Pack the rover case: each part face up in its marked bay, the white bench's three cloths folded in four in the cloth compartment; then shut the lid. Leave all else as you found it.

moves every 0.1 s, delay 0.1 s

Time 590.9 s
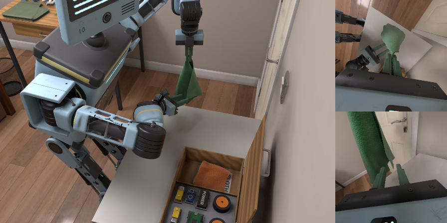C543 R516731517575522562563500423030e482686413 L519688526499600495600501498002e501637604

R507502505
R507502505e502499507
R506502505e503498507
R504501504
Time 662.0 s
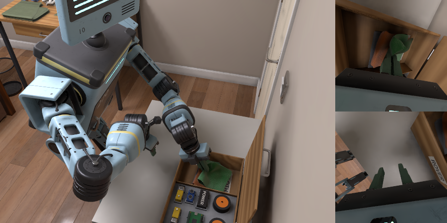C543 R477747451515597520580500440040e447674369 L533757433543589487586455474004e495719515

L498505501501500505500
L497506501501500506500
L496507501502500507500
L496507501502500507500
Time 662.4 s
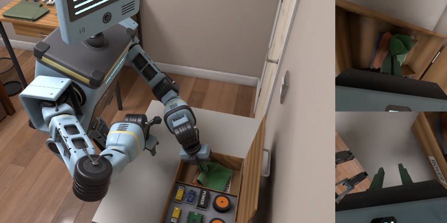C543 R477747451515597520580500440040e447674369 L532760434535593490589464474004e494718514

L497505501501500505500
L499504501501500503500
hold
L500500500500500501500
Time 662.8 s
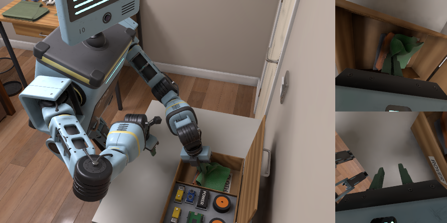C543 R477747451515597520580500440040e447674369 L531762434530595491591469473004e494718513

hold
hold
L499500500501500502514e503495499
L498500500501500504500e505492498
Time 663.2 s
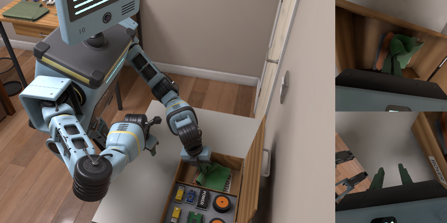C543 R477747451515597520580500440040e447674369 L531762434528596491592470473005e494717513

Le509489501
L500500500e513486504
Le513485504
L500500500e512484503
